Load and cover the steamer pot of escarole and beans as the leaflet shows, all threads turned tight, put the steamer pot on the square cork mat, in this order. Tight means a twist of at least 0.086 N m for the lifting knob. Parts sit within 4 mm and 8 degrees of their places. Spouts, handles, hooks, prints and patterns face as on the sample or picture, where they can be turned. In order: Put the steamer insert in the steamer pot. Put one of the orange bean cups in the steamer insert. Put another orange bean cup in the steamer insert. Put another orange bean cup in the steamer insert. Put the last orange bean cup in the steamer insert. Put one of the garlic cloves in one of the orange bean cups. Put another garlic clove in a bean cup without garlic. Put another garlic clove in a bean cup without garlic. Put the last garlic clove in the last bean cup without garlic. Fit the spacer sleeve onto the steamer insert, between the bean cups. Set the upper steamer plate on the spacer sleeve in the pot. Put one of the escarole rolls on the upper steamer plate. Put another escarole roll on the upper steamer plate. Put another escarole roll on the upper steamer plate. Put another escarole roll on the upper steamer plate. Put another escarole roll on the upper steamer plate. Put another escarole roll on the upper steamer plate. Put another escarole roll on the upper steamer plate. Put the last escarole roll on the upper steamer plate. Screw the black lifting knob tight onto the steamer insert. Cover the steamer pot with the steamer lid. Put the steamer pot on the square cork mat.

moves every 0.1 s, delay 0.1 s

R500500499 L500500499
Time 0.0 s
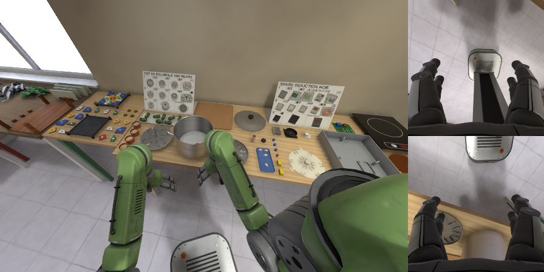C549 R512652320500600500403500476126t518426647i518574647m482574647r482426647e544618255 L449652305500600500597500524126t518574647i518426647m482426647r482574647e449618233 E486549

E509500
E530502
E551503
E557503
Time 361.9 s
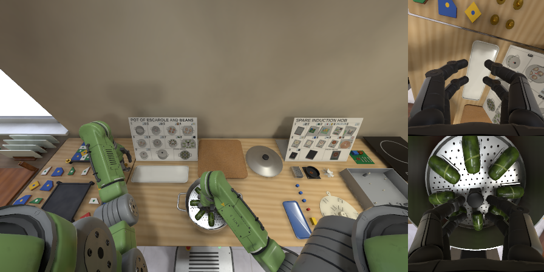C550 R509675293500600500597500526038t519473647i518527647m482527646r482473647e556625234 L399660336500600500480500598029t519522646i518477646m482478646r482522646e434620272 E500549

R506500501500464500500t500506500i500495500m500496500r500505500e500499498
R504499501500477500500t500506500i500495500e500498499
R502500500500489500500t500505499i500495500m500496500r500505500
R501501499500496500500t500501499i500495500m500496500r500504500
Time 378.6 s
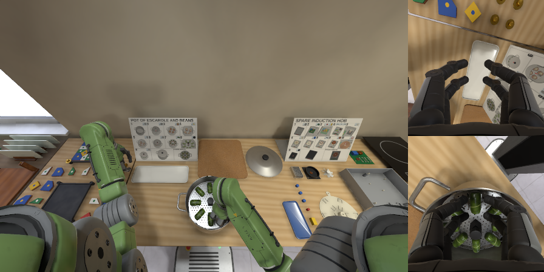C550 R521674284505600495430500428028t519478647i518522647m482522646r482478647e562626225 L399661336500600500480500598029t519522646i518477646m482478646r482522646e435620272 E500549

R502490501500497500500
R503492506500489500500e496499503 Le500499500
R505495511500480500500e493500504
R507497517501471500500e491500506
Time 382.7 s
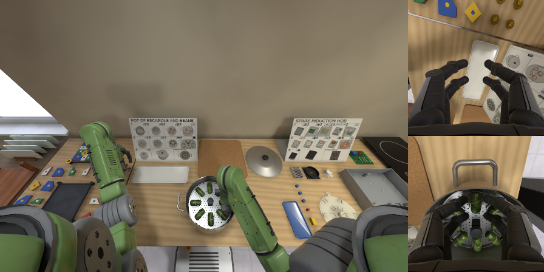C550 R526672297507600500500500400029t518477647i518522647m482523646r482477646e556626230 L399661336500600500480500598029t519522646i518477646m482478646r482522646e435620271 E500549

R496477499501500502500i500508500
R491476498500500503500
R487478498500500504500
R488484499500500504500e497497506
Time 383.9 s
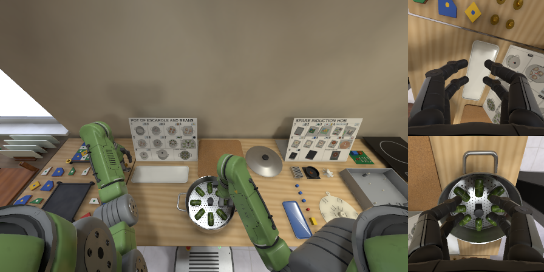C550 R523661303500600500504500400051t518466647i518534647m482534646r482467646e553621235 L399661336500600500480500598029t519522646i518477646m482478646r482522646e435620272 E500549

R526503540500491500500e488503527
R529504543500490500500e490500531
R532503543501489500500e494498532
R536503540501488500500e498498532
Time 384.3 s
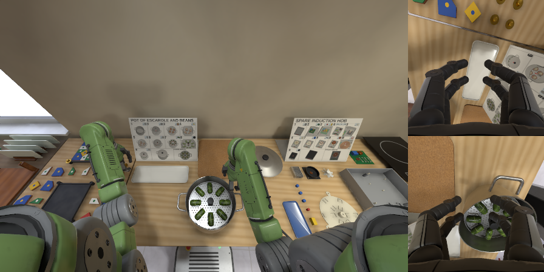C550 R537663323499600499521499402052t518466647i518534647m482534646r482466646e548621248 L399661336500600500480500598029t519522646i518477646m482478646r482522646e435620271 E500549

R539504536501487500500
R542505533502487499500
R544507530502486499500
R545509529501485500500
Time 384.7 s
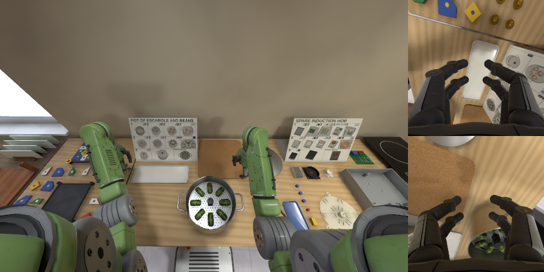C550 R553665336500600499538500407052t518466647i518534647m482534646r482466646e550620261 L399661336500600500480500598029t519522646i518477646m482478646r482522646e435620271 E500549

R545511528501485500500
R545513527501485499500
R544515527501485499500
R544516526501485499500
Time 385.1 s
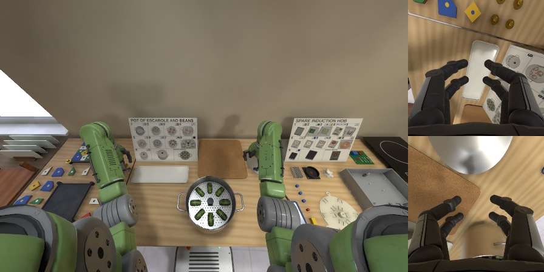C550 R574672350499600499560499420052t518466647i518534647m482534646r482466646e556619274 L398661336500600500480500598029t519522646i518477646m482478646r482522646e435620271 E500549

R544516526501485499500
R543516526502485500500
R540515524502486500500
R536513521501488499500
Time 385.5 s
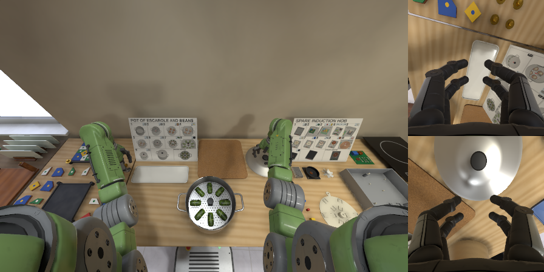C550 R590678359499600499574500433052t518466647i518534647m482534646r482466646e565616287 L398661336500600500480500598029t519522646i518477646m482478646r482522646e435620270 E500549

R526509516501491499500
R516505509501494499500
R507502503
hold
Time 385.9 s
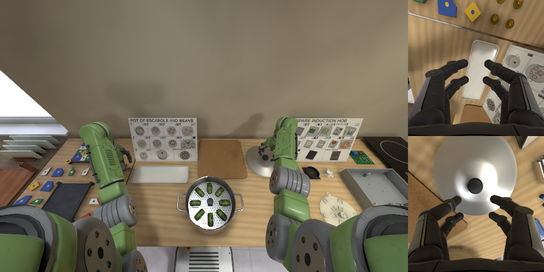C550 R598681364499600499580500440052t518466647i518534647m482534646r482466646e570614293 L398661336500600500480500598029t519522646i518477646m482478646r482522646e434620270 E500549

R499499499
R499499499501500500500
hold
R500501500
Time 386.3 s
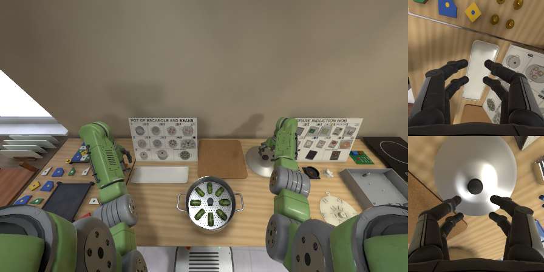C550 R598681365500600500580500440052t518466647i518534647m482534646r482466646e570614293 L398661336500600500480500598029t519522646i518477646m482478646r482522646e435620271 E500549

R501505501
R501511501
R502520502
R503525504501500499500
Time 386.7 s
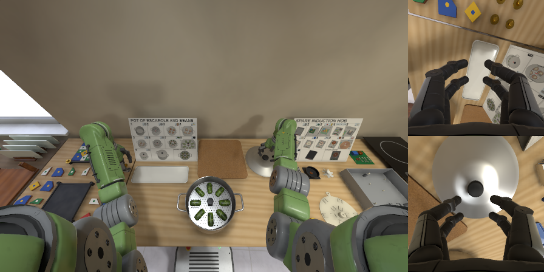C550 R599688366500600499580500440052t518466647i518534647m482534646r482466646e570615295 L398661336500600500480500598029t519522646i518477646m482478646r482522646e435620271 E500549

R502523503
R500518500
R500514499
R500511498
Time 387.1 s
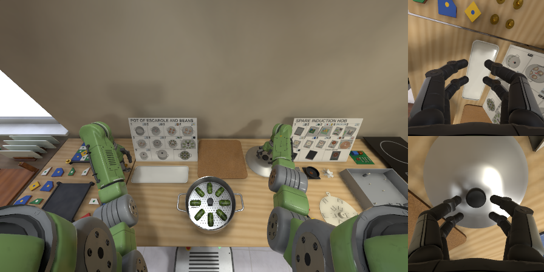C550 R600696367500600500580500440052t518466647i518534647m482534646r482466646e571618296 L398661336500600500480500598029t519522646i518477646m482478646r482522646e434620270 E500549

R500506499
hold
R499499499
Rt500503500i500497500m500497500r500502500
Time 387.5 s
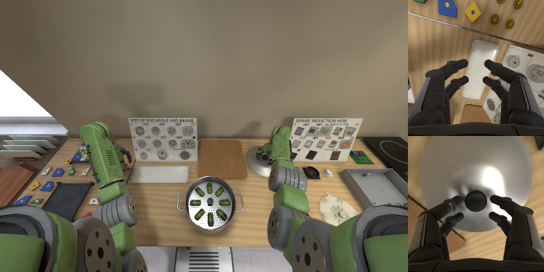C550 R599697367500600500580500440052t518466647i518534647m482534646r482466646e571618296 L398661336500600500480500598029t519522646i518477646m482478646r482522646e434620270 E500549

Rt500509500i500491500m500492500r500508500
Rt500513500i500488500m500488500r500512500
Rt500513500i500488500m500488500r500512500
Rt500503500i500497500m500490500r500511500
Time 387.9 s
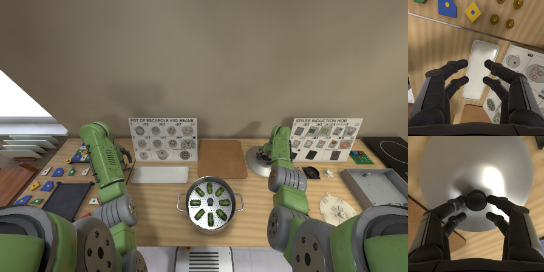C550 R599697367500600500580500440036t518475648i518527647m482524647r482476646e571618296 L398661336500600500480500598029t519522646i518477646m482478646r482522646e435620270 E500549

Rt500512495i500482494m500486495r500513495
Rt500523489i500465483m500473486r500527486
Rt500533483i500454473m500464477r500535478
R500498499t500532484i500455475m500473483r500527484
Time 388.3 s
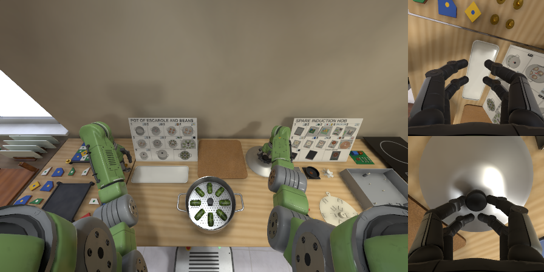C550 R599697367500600500580500440032t519477646i518525646m482505639r482495639e571618296 L398661336500600500480500598029t519522646i518477646m482478646r482522646e434620270 E500549

R500494499t500534484i500453474m500477487r500523488
R500489499r500522488
R500479499
R500473498
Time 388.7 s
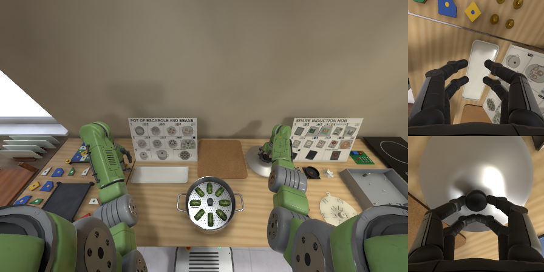C550 R599692366500600500580500440032t519477646i518525646m482505640r482495640e570617295 L398661335500600500480500598029t519522646i518477646m482478646r482522646e434620270 E500549

R500474499
R499481499
R499490499
R500496499
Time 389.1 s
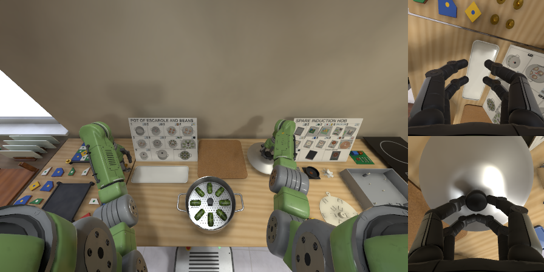C550 R599686366500600500580500440032t519477646i518525646m482505640r482495640e570615295 L398661336500600500480500598029t519522646i518477646m482478646r482522646e434620270 E500549

hold
hold
hold
hold
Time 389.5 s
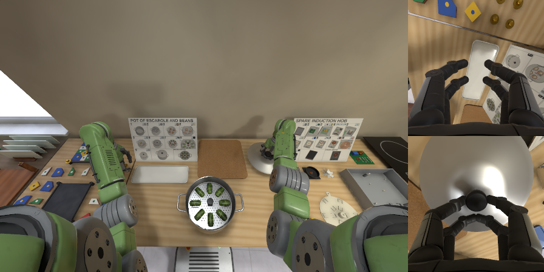C550 R599686366500600500580500440032t519477646i518525646m482505640r482495640e570615294 L398661335500600500480500598029t519522646i518477646m482478646r482522646e434620270 E500549

R499497498
R498497498
hold
hold
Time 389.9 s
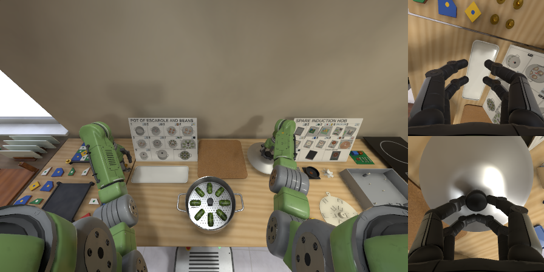C550 R599685366500600500580500440032t519477646i518525646m482505640r482495640e570615294 L398661336500600500480500598029t519522646i518477646m482478646r482522646e434620270 E500549

hold
R499492499
R498485498501499500500
R492476496501498500500
R483470493500497500500
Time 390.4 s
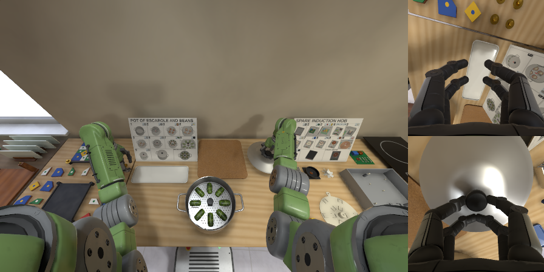C550 R598680366500600501581500441032t519477646i518525646m482505640r482495640e569615293 L398661335500600500480500598029t519522646i518477646m482478646r482522646e434620270 E500549

R470470490500495500500
R460474487500493500500
R455478486499492500500
R454478486499492500500
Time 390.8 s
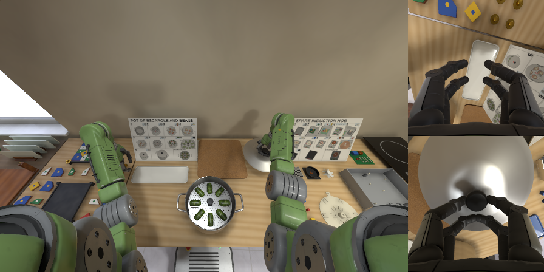C550 R585670362500600501585500448032t519477646i518525646m482505640r482495640e561614286 L398661336500600500480500598029t519522646i518477646m482478646r482522646e434620270 E500549

R454479485500492500500
R454479485500492500500
R455480485499492500500
R454482485499492501500e484491489
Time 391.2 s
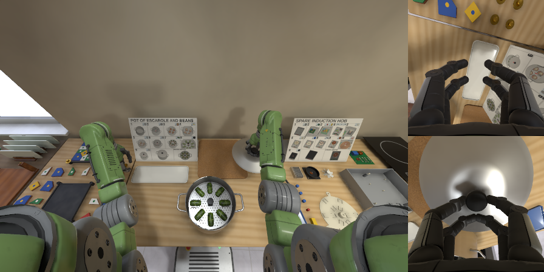C550 R565662356501600501591500459032t519478646i518525646m482505640r482495640e553612279 L398661336500600500480500598029t519522646i518477646m482478646r482522646e435620270 E500549

R453486485499492501500 Le499503501
R452489485499492500500
R452493485500492500500
R451494485500491501500
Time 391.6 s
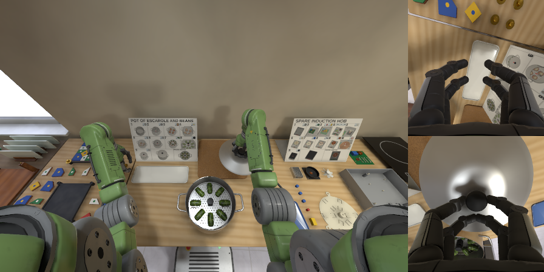C550 R542657350501600501596499471032t519478646i518525646m482505640r482495640e547611274 L398662336500600500480500598029t519522646i518477646m482478646r482522646e435621271 E500549

R452497484499491501500
R453498484500492501500
R456499485500492500500
R462499487500493500500
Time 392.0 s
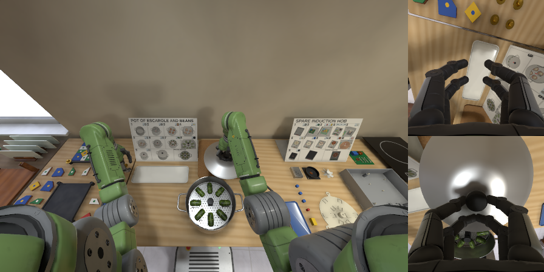C550 R522656343501600500599499484032t519478646i518525646m482505640r482495640e541611271 L399662336500600500480500598029t519522646i518477646m482478646r482522646e435621271 E500549

R473499491500495501500
R485498494500497501500
R494498496
hold
